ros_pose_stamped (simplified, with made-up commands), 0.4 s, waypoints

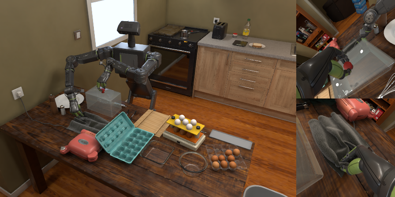R 486 -275 789, -28 20 -94, 89 43 -17, 3, tips 16 32 126, 26 50 126, 3 50 125, -11 43 56, -22 42 51. L 366 -121 1003, -1 -1 -100, -95 30 1, 24, tips 15 -27 124, 24 -65 125, 6 -66 125, -10 -43 56, -22 -42 51. Base. Camera 1808 750 1910, -81 -27 -52, -32 95 1
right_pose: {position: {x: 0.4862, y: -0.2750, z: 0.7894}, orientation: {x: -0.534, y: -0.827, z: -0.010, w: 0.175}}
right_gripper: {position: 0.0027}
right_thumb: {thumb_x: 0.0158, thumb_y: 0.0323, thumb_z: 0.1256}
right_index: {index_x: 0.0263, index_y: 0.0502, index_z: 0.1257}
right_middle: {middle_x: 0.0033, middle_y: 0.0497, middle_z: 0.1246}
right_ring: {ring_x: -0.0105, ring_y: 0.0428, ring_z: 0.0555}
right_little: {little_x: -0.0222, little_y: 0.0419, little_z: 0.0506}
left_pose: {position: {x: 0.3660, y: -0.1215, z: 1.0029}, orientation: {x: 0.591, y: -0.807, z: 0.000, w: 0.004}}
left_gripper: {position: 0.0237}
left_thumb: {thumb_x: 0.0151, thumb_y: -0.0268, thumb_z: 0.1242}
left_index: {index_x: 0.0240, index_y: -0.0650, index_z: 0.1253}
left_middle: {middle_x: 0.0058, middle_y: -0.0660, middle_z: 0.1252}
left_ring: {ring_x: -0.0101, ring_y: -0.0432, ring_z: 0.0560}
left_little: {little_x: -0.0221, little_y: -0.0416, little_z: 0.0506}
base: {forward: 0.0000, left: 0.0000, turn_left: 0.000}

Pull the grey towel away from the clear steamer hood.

right_pose: {position: {x: 0.4860, y: -0.2750, z: 0.7888}, orientation: {x: -0.534, y: -0.827, z: -0.009, w: 0.175}}
right_gripper: {position: 0.0000}
right_thumb: {thumb_x: 0.0158, thumb_y: 0.0353, thumb_z: 0.1226}
right_index: {index_x: 0.0243, index_y: 0.0584, index_z: 0.1258}
right_middle: {middle_x: 0.0053, middle_y: 0.0597, middle_z: 0.1246}
right_ring: {ring_x: -0.0095, ring_y: 0.0408, ring_z: 0.0615}
right_little: {little_x: -0.0212, little_y: 0.0399, little_z: 0.0556}
left_pose: {position: {x: 0.3662, y: -0.1227, z: 0.9921}, orientation: {x: 0.591, y: -0.807, z: 0.000, w: 0.004}}
left_gripper: {position: 0.0097}
left_thumb: {thumb_x: 0.0167, thumb_y: -0.0466, thumb_z: 0.1182}
left_index: {index_x: 0.0223, index_y: -0.0539, index_z: 0.1220}
left_middle: {middle_x: 0.0062, middle_y: -0.0563, middle_z: 0.1210}
left_ring: {ring_x: -0.0103, ring_y: -0.0426, ring_z: 0.0558}
left_little: {little_x: -0.0216, little_y: -0.0416, little_z: 0.0509}
base: {forward: -0.0001, left: 0.0002, turn_left: 0.000}
